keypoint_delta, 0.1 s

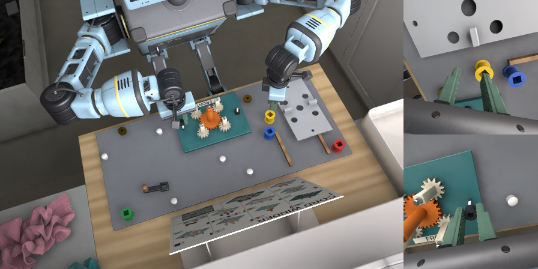R -146 983 555, 1 100 0, -96 1 -29, 19. L 162 980 614, 0 100 0, -16 0 -99, 33. Base. Camera 1062, -7 89 46, 100 8 0

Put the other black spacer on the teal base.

R500500500481501495517501506 L536509500517499500484499500 B500500500
